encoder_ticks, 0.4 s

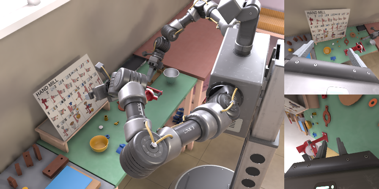R joints 89 56 -122 102 -19 21 -38, 505 -242 800, 11 73 -68, 0 -68 -73, 32. L joints 122 67 -94 131 -59 1 -55, 511 272 1116, 60 -45 -66, -60 -80 0, 110. Torso joints 665. Base. Camera 37 1094 1908, 27 -71 -65, -93 -36 0
3057,2687,660,3213,1836,2282,1614,32,3441,2807,983,3534,1379,2063,1419,110,665,0,0,2048

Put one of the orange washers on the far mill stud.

3130,2580,636,3131,1652,2276,1588,32,3440,2807,983,3535,1380,2063,1418,110,666,0,0,2048
